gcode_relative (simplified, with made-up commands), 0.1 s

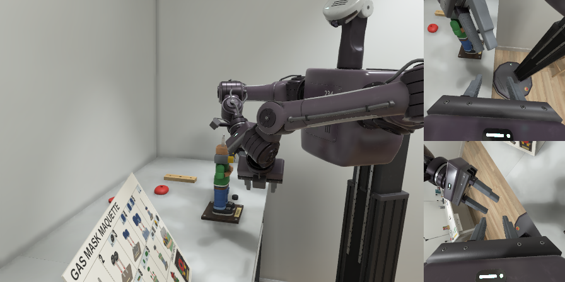R 350 8 242, -8 73 -67, 36 -61 -71, 36. L 358 79 206, -34 -61 -72, -87 49 0, 55. Base. Camera 764 897 536, -30 -93 -22, -95 30 3

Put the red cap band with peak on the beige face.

T1 G91 G1 X11.9 Y-10.0 Z4.2 A-2.5 B-5.4 C3.9 S36.3
